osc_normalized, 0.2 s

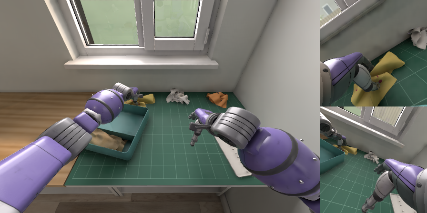R 475 -99 133, 12 20 -97, 99 -7 10, 96, tips 15 -12 123, 21 106 124, 4 107 125, -13 107 121. L 752 192 30, 20 -6 -98, -98 -7 -20, 29, tips 15 -24 125, 21 -68 125, 4 -68 125, -12 -69 122. Base. Head 4 42. Camera 170 6 519, 74 5 -67, 7 -100 0

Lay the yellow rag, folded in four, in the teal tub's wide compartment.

[0.000, 0.000, 0.000, 0.000, 0.000, 0.000, -1.00, 0.000, 0.000, 0.000, 0.000, 0.000, 0.000, 0.000, 0.000, 0.000, 0.000, 0.000, 0.000, 0.000, 0.000, 0.000, 0.000, 0.000, 0.000, 0.59, 0.000, -0.016, 0.000, 0.000, 0.021, 0.000, 0.000, 0.021, 0.000, 0.000, 0.021, 0.000, 0.000, 0.000, 0.000, 0.000, 0.000]
